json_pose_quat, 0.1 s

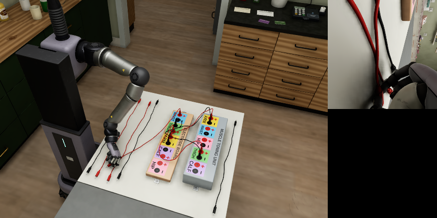R -266 -367 3, -59 25 -77, -40 -92 1, 1, tips 14 29 91, 15 48 92, 6 37 55, -8 34 49. Base. Camera -942 -895 1185, 68 25 -69, 35 -94 1
{"arm": {"position": [-0.266, -0.367, 0.003], "rotation": [0.065, -0.921, 0.192, 0.333], "gripper": 0.001, "thumb": [0.014, 0.029, 0.091], "index": [0.015, 0.048, 0.092], "middle": [0.006, 0.037, 0.055], "ring": [-0.008, 0.034, 0.049]}, "base": [0.000, 0.000, 0.000]}

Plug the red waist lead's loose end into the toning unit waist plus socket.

{"arm": {"position": [-0.262, -0.369, 0.028], "rotation": [0.062, -0.922, 0.193, 0.330], "gripper": 0.000, "thumb": [0.018, 0.054, 0.073], "index": [0.021, 0.024, 0.073], "middle": [0.006, 0.038, 0.053], "ring": [-0.008, 0.035, 0.047]}}
